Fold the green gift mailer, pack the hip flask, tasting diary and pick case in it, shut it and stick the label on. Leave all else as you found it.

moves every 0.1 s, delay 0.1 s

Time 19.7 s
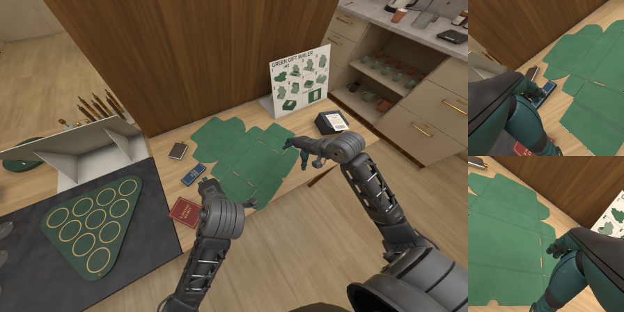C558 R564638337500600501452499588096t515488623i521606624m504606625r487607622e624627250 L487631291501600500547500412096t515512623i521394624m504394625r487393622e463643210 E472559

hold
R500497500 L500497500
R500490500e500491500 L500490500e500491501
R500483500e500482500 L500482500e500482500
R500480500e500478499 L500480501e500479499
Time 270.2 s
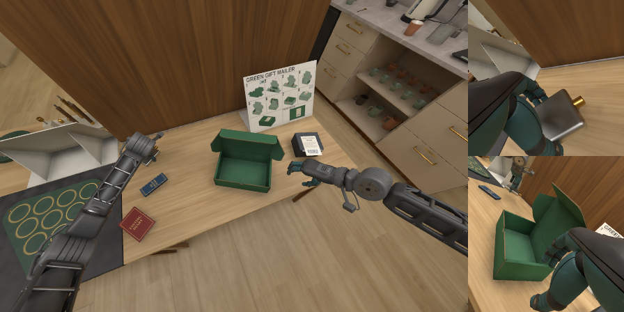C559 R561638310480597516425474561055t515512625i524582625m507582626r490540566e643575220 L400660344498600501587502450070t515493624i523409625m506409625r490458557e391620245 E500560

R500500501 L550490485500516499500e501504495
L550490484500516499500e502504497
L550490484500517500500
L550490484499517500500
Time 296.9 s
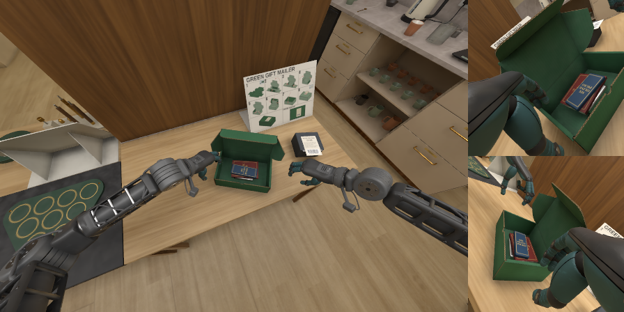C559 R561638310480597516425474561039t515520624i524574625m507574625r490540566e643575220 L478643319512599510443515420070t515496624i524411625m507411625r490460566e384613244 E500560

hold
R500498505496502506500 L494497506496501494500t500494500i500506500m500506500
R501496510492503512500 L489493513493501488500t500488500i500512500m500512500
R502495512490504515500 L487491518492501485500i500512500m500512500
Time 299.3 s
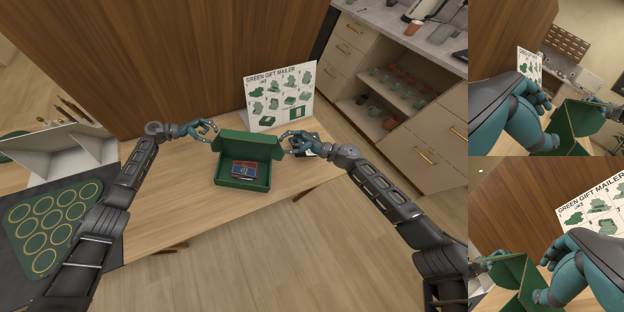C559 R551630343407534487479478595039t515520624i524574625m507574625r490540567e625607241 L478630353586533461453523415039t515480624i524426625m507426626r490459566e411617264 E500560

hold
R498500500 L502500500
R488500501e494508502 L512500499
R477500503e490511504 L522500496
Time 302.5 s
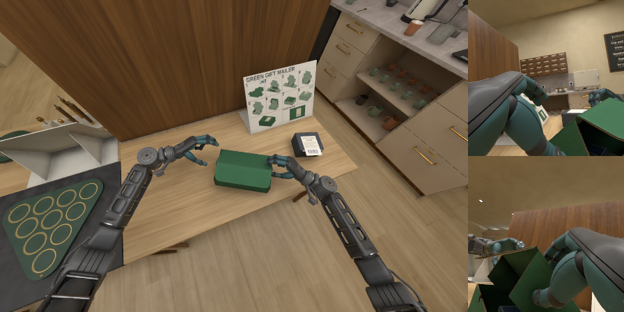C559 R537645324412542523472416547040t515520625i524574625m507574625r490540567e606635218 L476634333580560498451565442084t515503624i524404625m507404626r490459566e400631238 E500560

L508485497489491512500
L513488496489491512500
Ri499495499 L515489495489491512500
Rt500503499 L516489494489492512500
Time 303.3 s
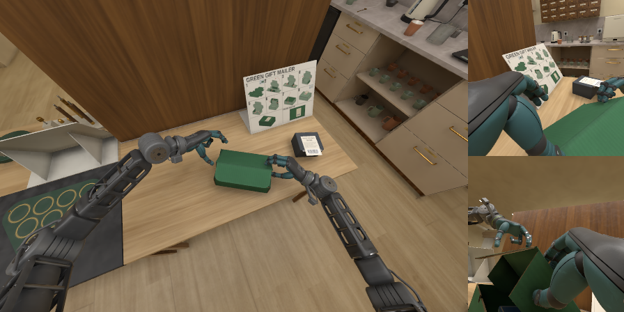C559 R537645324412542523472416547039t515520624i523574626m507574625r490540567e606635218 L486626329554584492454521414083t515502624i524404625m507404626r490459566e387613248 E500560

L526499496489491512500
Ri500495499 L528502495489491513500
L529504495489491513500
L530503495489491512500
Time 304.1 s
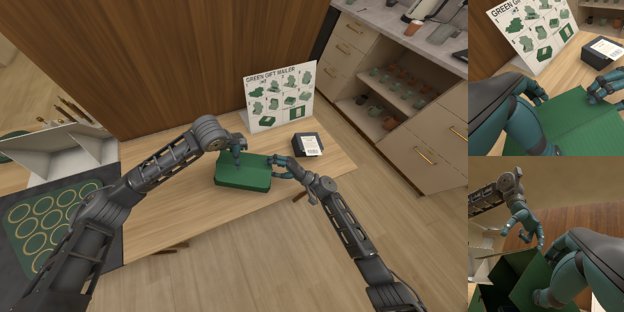C559 R537645324412542523472416547039t515520624i524574625m507574625r490540567e606635218 L511628325524593471481475405083t515502624i524404625m507404626r490459566e418606274 E500560

L522512494497496506500
Ri499495499 L516516493502499502500
L509517490507500500500
L505515489509500499500
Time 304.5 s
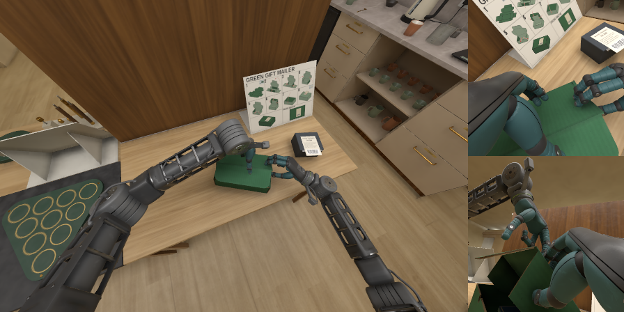C559 R537645324412542523472416547039t515520624i524574625m507574625r490540567e606635218 L518633322520594471486473405083t515502624i524404625m507404626r490459566e425606275 E500560

L502509493506500498500
L500503498502500499500
hold
hold
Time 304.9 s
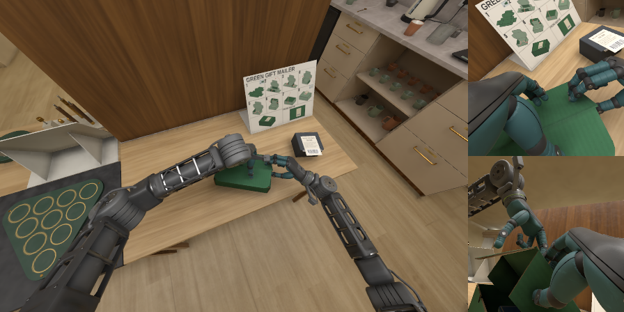C559 R537645324412542523472416547039t515520624i523574625m507574625r490540567e606635218 L519636320521595478486481403083t515502624i524404625m507404626r490459566e423610273 E500560

R510497502500500499500t500502500
R520494505500499497500e513490505
R518495512500497492500e517484516
R509498519500496486500
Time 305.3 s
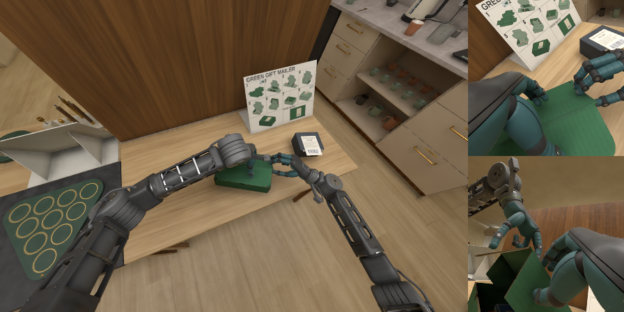C559 R543644326414547521466418546036t515522624i523571625m507574625r490540567e611631221 L519636320521595478486481403083t515502624i524404625m507404626r490459566e423610273 E500560

R503499522500495484500t500499500i500499500
R502500522500495484500t500498500i501502500
R503500521500495483500i501504501
R503500521501496483500
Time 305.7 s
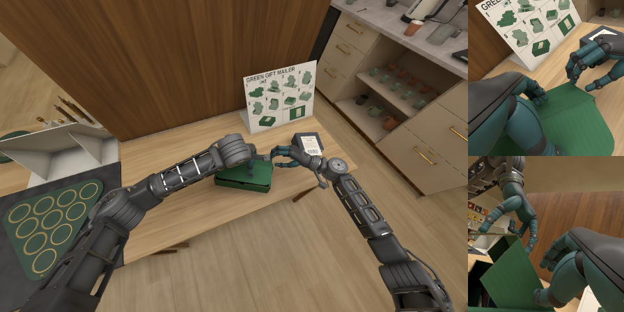C559 R544644334425564516446427543037t515521624i524571625m507574625r490540567e614626231 L519636320521595478486481403084t515502624i524404625m507404626r490459566e423610273 E500560

R503500522501496483500
R502502521500495483500i500501500
R501505519500495483500
R499509517500495484500 Lt500499500
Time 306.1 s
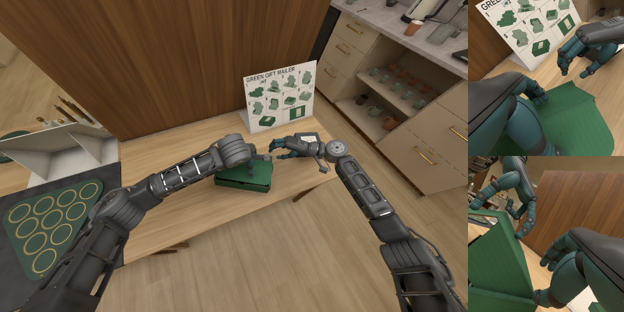C559 R546646344445583511425446537039t515520624i524574625m507574625r490540567e614616247 L519636320521595478486481403084t515503624i524404625m507404626r490459566e423610273 E500560

R498512516500495484500e492485526
R497513516500495483500
R498513516500496483500
R497514515500496484500
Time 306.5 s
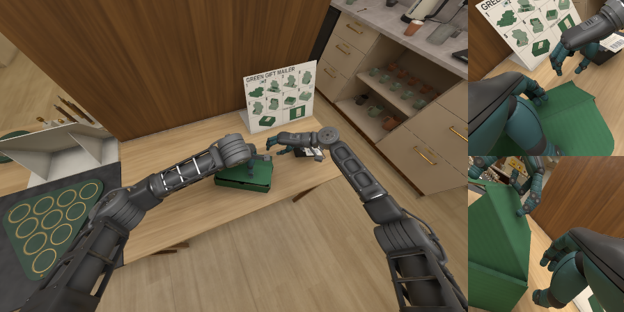C559 R546651350464593508412463532039t515520624i524574625m507574625r490540567e610612255 L519636320521595478486481403083t515502624i524404625m507404626r490459566e423610273 E500560

R496520508500497490500
R495525501
R496525493501500499500
R497518490
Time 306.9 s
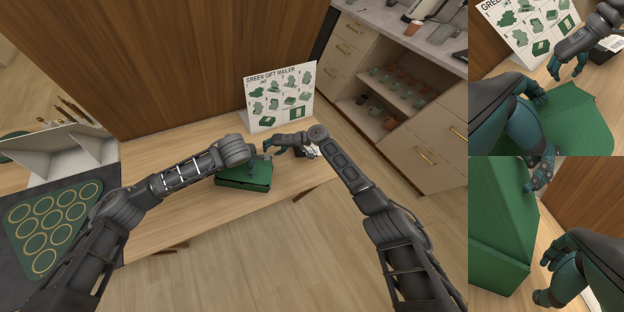C559 R545661353475597507408474529039t515520624i524574625m507574625r490540567e605611261 L519636320521595478486481403083t515502624i524404625m507404626r490459566e423610273 E500560

R498509493
R500503497
hold
hold
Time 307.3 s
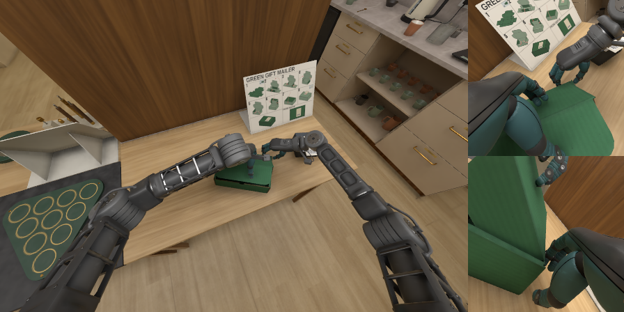C559 R544664350475597508408474529039t515520624i524574625m507574625r490540567e605613258 L519636320521595478486481403083t515502624i524404625m507404626r490459566e423610273 E500560

L499503499507500499500i500506500m500505500
L499505499513500498500
L499507498515500499500i500506500m500505500
L500509499516500501500t500496501i500501501m500501500
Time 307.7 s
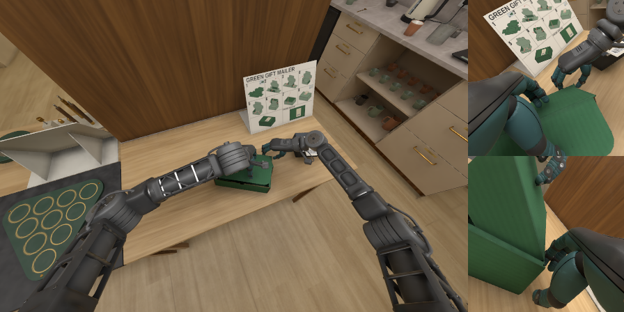C559 R544664350475597508408474529039t515520624i524574625m507574625r490540567e605613258 L518638320523597492486495401078t516502624i524410625m507409626r490459566e419612270 E500560

L501509501516500502500t500491501i499503501m500502500r500500498e494503496
L501509502515500503500t500491501m500502500
L501506502509500502500r500500498
R500500501 Lt499493500
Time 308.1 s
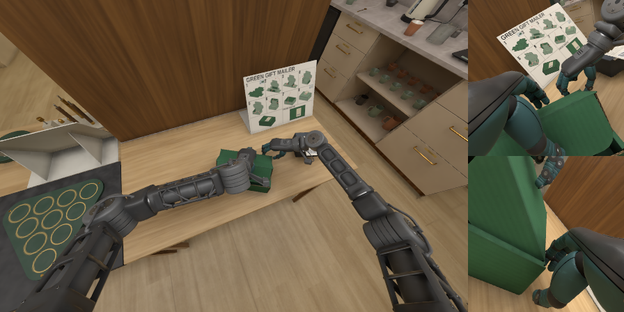C559 R544664350475597508408474529039t515520624i524574625m507574625r490540567e605613259 L519641321520597511486514402072t516499625i523412626m506411626r490459563e418613269 E500560

Li500501499
Lm500501499
Lt499493500i500502499m500502499
L500502501502500500500t500492500i500503500m500503500
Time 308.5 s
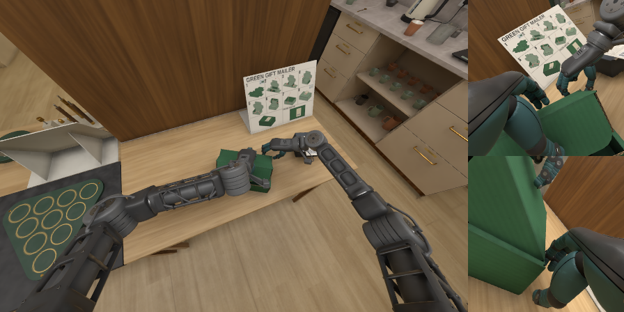C559 R544664351475597508408474529039t515520624i524574625m507574625r490540567e605613259 L519641322519597512486515402069t516497625i523414625m506412625r490459562e418613269 E500560

L500502501508499499500t500492500m500503500r501500500
L500502500513499499500t500492500i500503500m500503500r501500500
L499503499516499499500t499492500i500503500m500503500r500500501
L499505498517499500500t499492500i500503500m500503500r499500500
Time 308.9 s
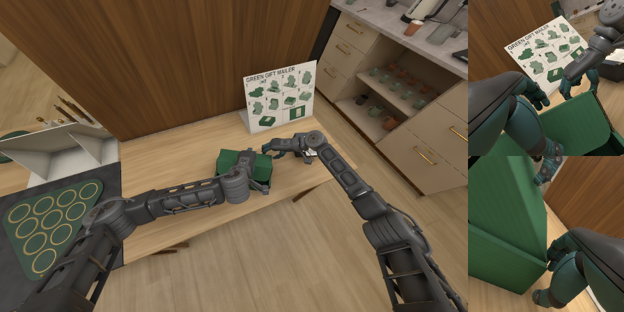C559 R544664351475597508408474529039t515520624i524574625m507574625r490540567e605613259 L519641322520594528487531406062t516493625i523418625m506416625r491459562e416615267 E500560

L499510496516498501500t499492500i500503500m500503500
L499512495515498501500t499492500i500503500m500503500e499509492
L499514494513499500500t499492500i500503500m500503500e499508492
L499514494511499500500t499492500m500503500e498508492
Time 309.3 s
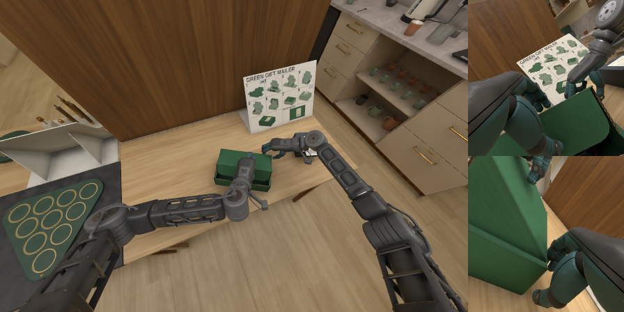C559 R544664351475597508408474529039t515520624i524574625m507574625r490540567e605613259 L518645320519586548488550414055t516490625i523421625m506420625r489459562e415619263 E500560

L499515494509499499500t499492500i500502500
L499513495507500499500t499492499i500503500m500502500
L499509497t499492499m500502500
Lt499492499i500503500m500503500
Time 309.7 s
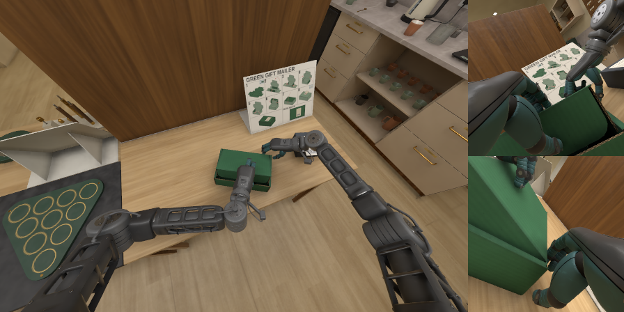C559 R544664351475597508408474529039t515520624i524574625m507574625r490540567e605613259 L518649318519581556489558419049t516487625i523424625m506422625r489459562e415622261 E500560

Lt499492500i500503500m500503500
Lt500491500m500503500
L499502501t500493500m500502500
L499506499497499500500t500498500i500501500m500500499
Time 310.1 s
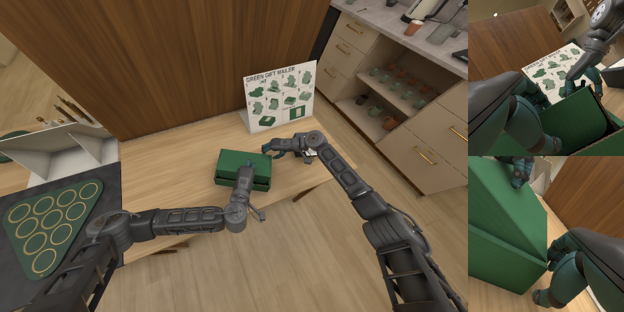C559 R544664351475597508408474529039t515520624i524574625m507574625r490540567e605613259 L518649318519581556489558420046t516486625i523426625m506425625r489459562e415622260 E500560

L498510496493499501500t500502500i500498500m500498500
L498509494491499501500t500504500i500496500m500497500
L498507494490500501500t500505499i500495500m500496500
L499507494489500502500t500516499i500481499m500483500r500500502
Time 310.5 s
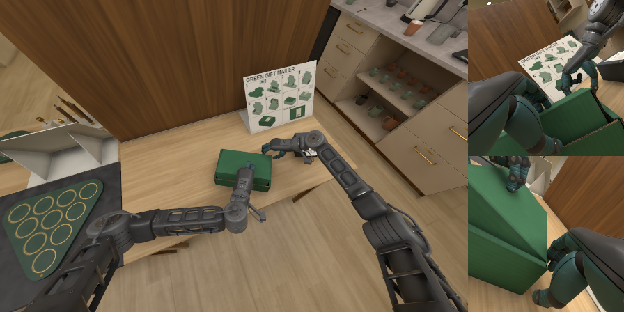C559 R544664351475597508408474529039t515520624i524574625m507574625r490540567e605613259 L518652315518587546489549413055t516490625i523421626m507419625r490459562e415623260 E500560

L499507494489500502500t499512500i500480499m499482500r500500503
L499509495491500501500t499507500i500483498m499484499
L499510495492500501500i500498500r500501502e501499502
L499513496494500501500t500499500i500504501e501499501
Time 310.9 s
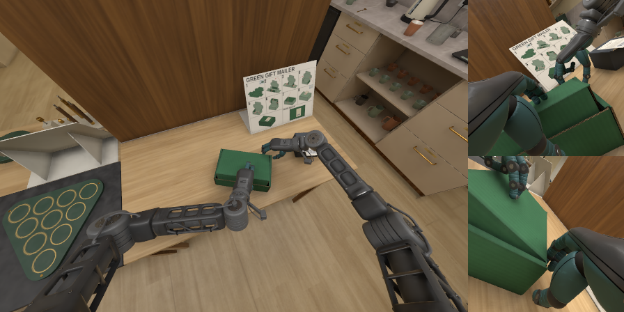C559 R544664351475597508408474529039t515520624i524574625m507574625r490540567e605613259 L517655313516592536488538408087t515502625i523400624m506399624r490459565e415623260 E500560

L499514498496500501500i500506502m500502501
L500512498i500506501m500504501
L500509498i500506501m500505501
L500506499499500500500m500506501
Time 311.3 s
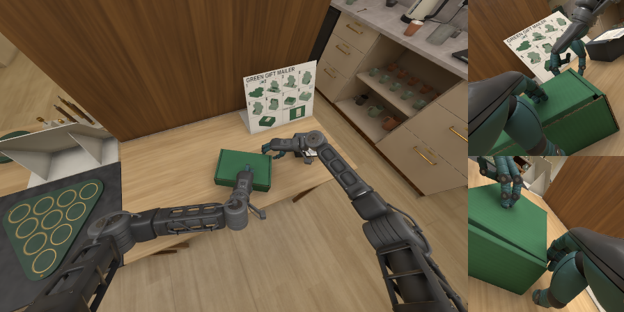C559 R544664351475597508408474529039t515520624i524574625m507574625r490540567e605613259 L517660312515594532487533407085t515501625i524404625m506398624r490460566e415623260 E500560

Li500504500m500507501
Ri500501500 Lm500507501
Lm500508501
R501497500t500501500i500499500 L500499498t500502500i500498500m500506501
R506483503t500506499i500497499m500498499r500500499 L500489498i500496500m500506500
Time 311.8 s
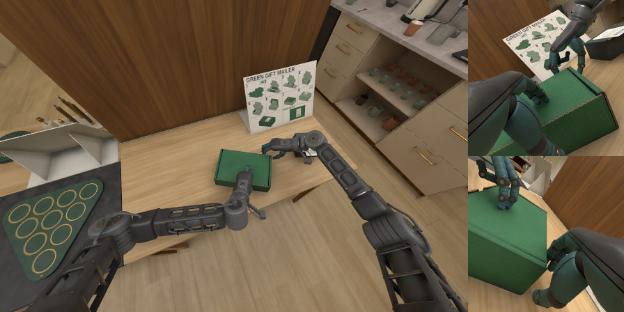C559 R544664351475597508408474529039t515520624i524574625m507574625r490540567e605613259 L517661312515594531487533407081t515501625i524409625m506402625r490460566e415623259 E500560

R513468506500501500500t501512498i499493499m500494499r500500497 L499479501499501500500i500496500m500505500
R517469504502505502500t501517496i499491498m499492498 L494475509499505502500m500499500
R519478498505510504500t500497501i500502501m500501501r500500501e526495480 L487478516498510504500m500497500e480477512
R519487491507513505500t499491502i501504501m500503501 L480483520496514505500
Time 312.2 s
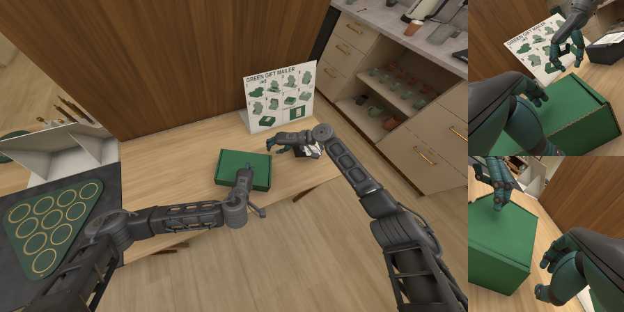C559 R550653352474596511410472533019t516533622i523566624m506567624r490540564e613609255 L515652314515595529482532407083t515503624i524404626m506406626r490460566e411618262 E500560

R519490489507515506500 L478485522496517506500m500498500
R519490489508516507500 L478484524496517506500
R519490490508516506500 L479485523496517505500
R520491490508515506500 L480488520496518504500
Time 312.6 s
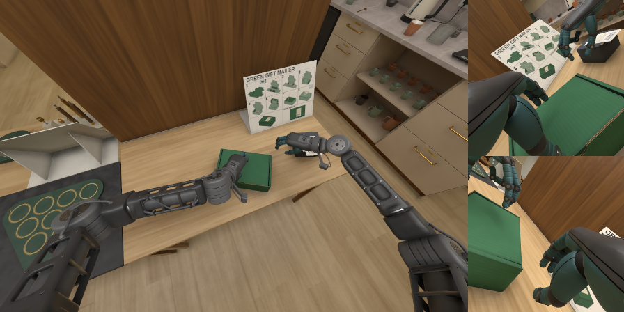C559 R558648349470591529422460548034t515522624i524572625m506571625r490540566e625609240 L506646323512597520457523413084t515503624i524404626m506404626r490460566e400605266 E500560

R519491490508515506500 L481492518497518504500
R519491489508516506500 L483496514498518503500
R519491490508516506500 L485498511499517502500
R516494492507513505500 L488500509499514501500
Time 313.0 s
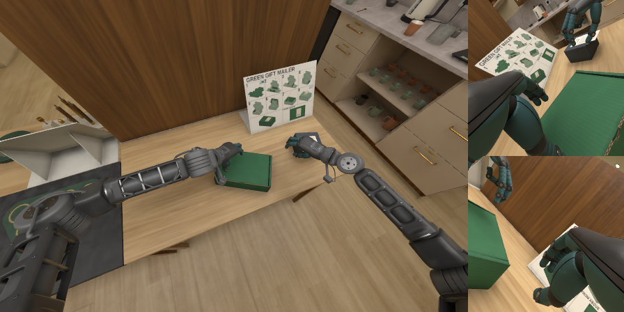C559 R567643345471584546439447559034t515522624i524572625m506571625r490540566e633604227 L498643330511599513434517427084t515503624i524404626m506404626r490460566e393595267 E500560

R513496494505510504500e511485488 L491500508499512501500
R512498495504508503500e508489489 L492500507499511501500e496488502
R512499495505508503500e501505484 L492500506500510501500e497488502
R512502494505509504500e492525475 L490500506500511501500
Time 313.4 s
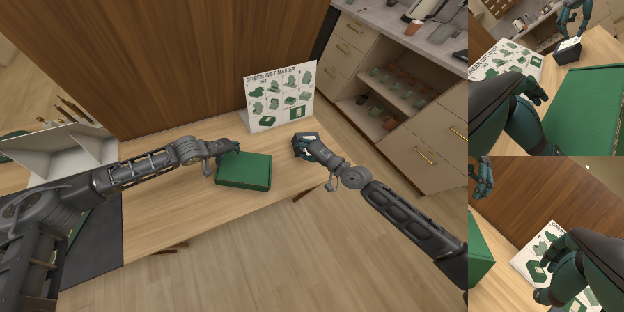C559 R573641343474578557452439563034t515522624i524572625m506571625r490540566e636601220 L494643333512599510421515440084t515503624i524404626m506404626r490460566e392590267 E500560

R515504493505511505500e483539469 L488501507499512501500
R521505493506513505500e475545464 L487500509499514501500
R526505493507515505500e467548462 L487499510499517502500
R527506491508516505500e461546464 L486500511499518502500
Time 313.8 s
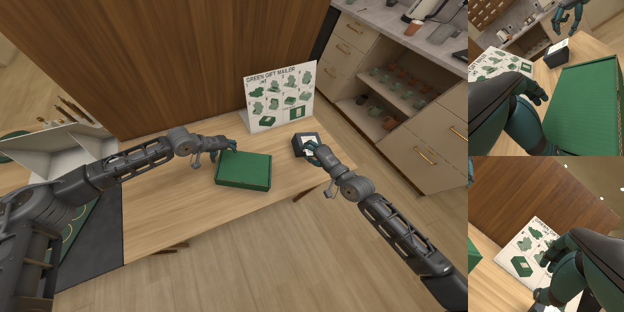C559 R579642340478572565466431564034t515522624i524572625m506571625r490540566e630614210 L490644336512599507412514454084t515503624i524404626m506404626r490460566e391588268 E500560

R527506491508516506500e457541468 L485500511499518502500
R527506491508516506500 L489500508499515502500
R527506492508516506500 L495500504
R520505494507513504500
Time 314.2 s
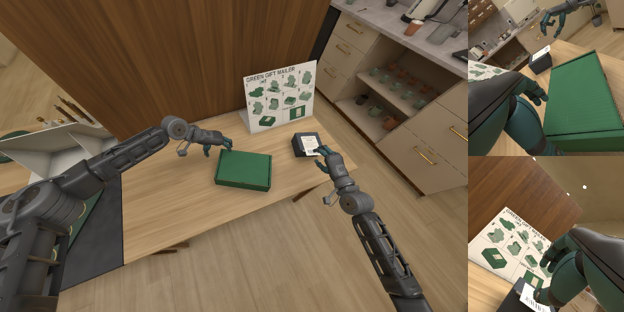C559 R592644337489563577487422561034t515522624i524572625m506571625r490540566e613631196 L484643340511599502403511477084t515503624i524404626m506404626r490460566e395589270 E500560

R509503497
R502500500 L500500500500500500500
R501499501500500500500
hold
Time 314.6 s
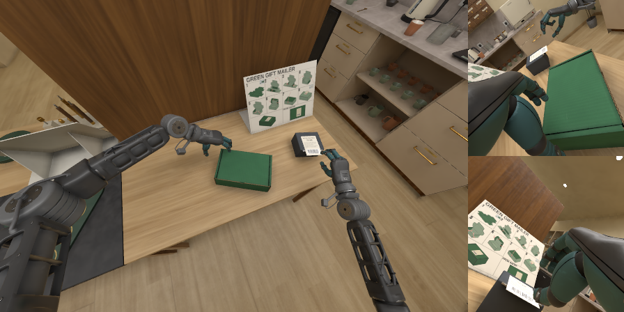C559 R598645335496557582497418557034t515522624i524572625m506571625r490540566e605636192 L483643340511599502403511479084t515503624i524404626m506404626r490460566e395590270 E500560

hold
R499515507 L500500500
R499530515
R500531520
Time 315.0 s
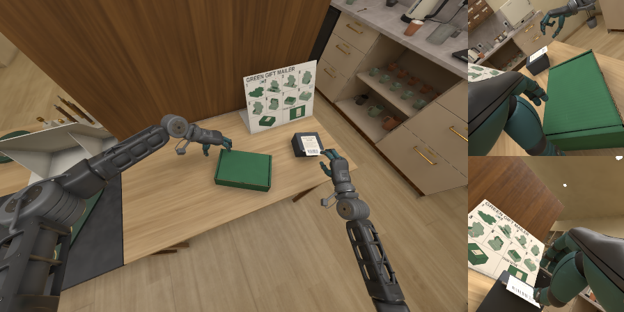C559 R598650337496558582497418558034t515522624i524572625m506571625r490540566e606635196 L483643340510599502403511479084t515503624i524404626m506404626r490460566e395590270 E500560

R500524520500501500500
R499515522
R498507522
R500502514
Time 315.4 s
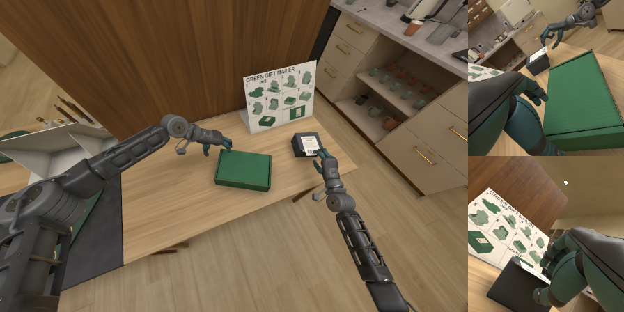C559 R597658345496557582498418557034t515522624i524572625m506571625r490540566e607636204 L484643340510599502403511479084t515503624i524404626m506404626r490460566e395589270 E500560

R500500504
hold
hold
R500500501
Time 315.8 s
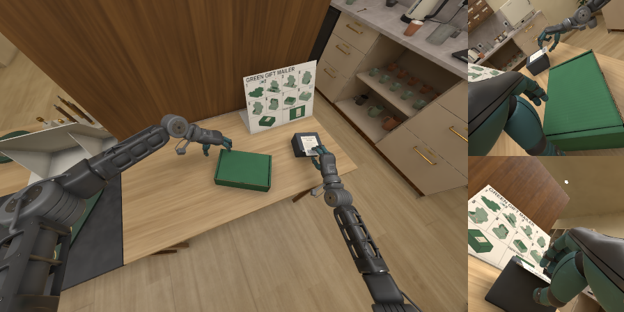C559 R597659349496557582498418557034t515522624i524572625m506571625r490540566e606636208 L484643340510599502403511479084t515503624i524404626m506404626r490460566e395589270 E500560

Re506496501
hold
Re512492502
Re517489503
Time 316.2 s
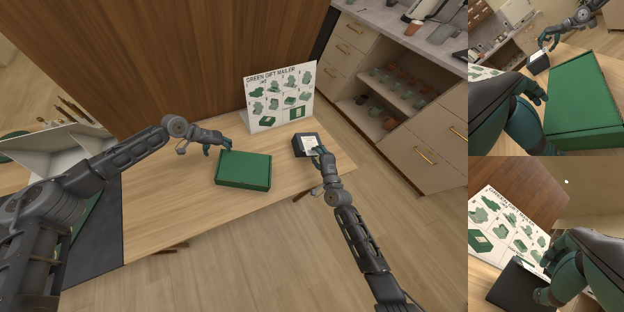C559 R597659349496557582498418557034t515522624i524572625m506571625r490540566e608635208 L484643340510599502403511479084t515503624i524404626m506404626r490460566e395590270 E500560

Re518487504
Re517486505
Re519483507
Rt500502500i500499500e520481509 Lt500499500i500501500m500501500
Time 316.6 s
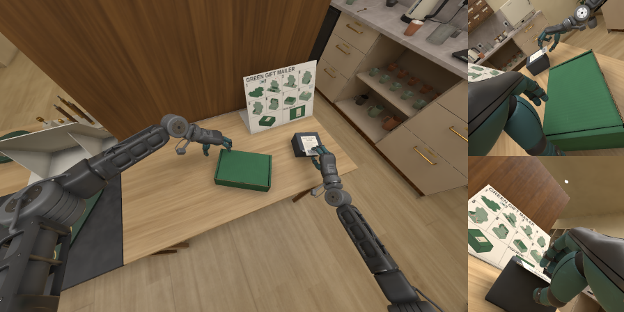C559 R597659349496557582498418557034t515522624i524572625m506571625r490540566e617628211 L484643340510599502403511479084t515503624i524404626m506404626r490460566e395589270 E500560

Rt500506500i500495500m500496500 Lt500488500i500511500m500511500
Li500511500
R499501501t500505500i500495500m500496500 Lt500489500i500511500m500512500
Rt500504500i500495500m500496500 Lt500490500i500511500m500512500
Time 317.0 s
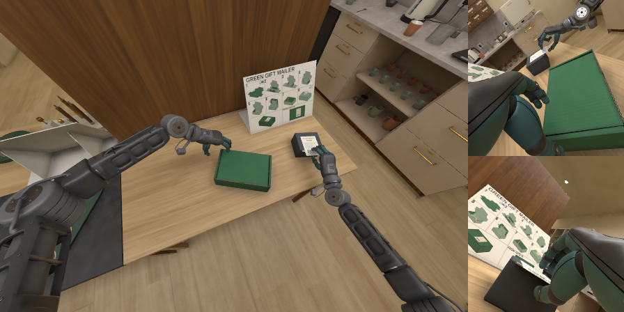C559 R597659349496557582498418557027t515527624i524568625m506568625r490540566e620625212 L484643340510599502403511479066t515494625i524413626m506412626r490460566e395590270 E500560

R501500502t500504500i500495500m500496500 Lt500490500i500511500m500512500
Rt500504500i500495500m500496500 Lt500490500i500505500m500506500
R500500501t500504500i500495500m500496500 Lt500498500i500505500m500505500
R499500501t500504500i500495500m500496500 Lt500497500
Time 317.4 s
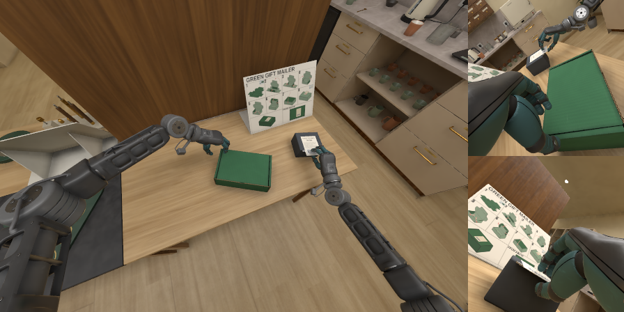C559 R597659350496558582498418557015t515532624i524561625m506563625r490540566e620625213 L484643340510599502403511479041t515481625i524425626m506425626r490460566e395590270 E500560

R499500502t500504500i500495500m500496500 Lt500498499m500503499
Rt500504500i500495500m500496500 Lt501488498i500506499m500506498r500499498
R500500502t500504500i500495500m500495500 Lt500496499i500503499m500502499r501500500
Rt500501500i499500500m500495500 Lt500501501i500499500m500499501
